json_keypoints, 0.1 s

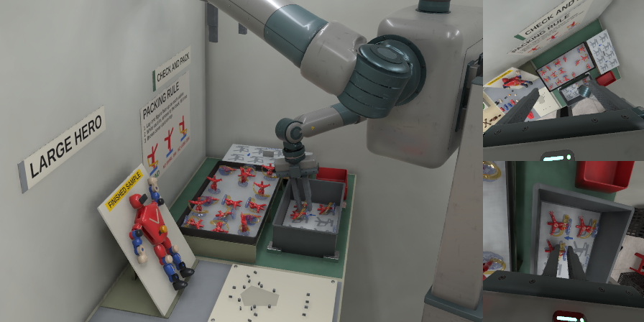R 424 -232 44, -23 -8 -97, -91 -35 24, 19. L 629 -91 585, 0 0 -100, 0 -100 0, 128. Base. Camera -278 1175 907, 51 -75 -41, -82 -57 2
{"right": {"points": [451.6, -221.4, 160.7, 442.1, -224.7, 39.6, 406.7, -238.3, 49.0]}, "left": {"points": [629.2, -91.4, 705.3, 629.1, -165.3, 585.2, 628.9, -17.3, 585.4]}, "base": [0.0, 0.0, 0.000]}

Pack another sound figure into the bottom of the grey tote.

{"right": {"points": [451.5, -221.6, 155.1, 440.1, -225.7, 34.5, 409.1, -237.7, 42.7]}, "left": {"points": [629.2, -91.6, 705.4, 629.1, -165.4, 585.2, 628.9, -17.4, 585.5]}}
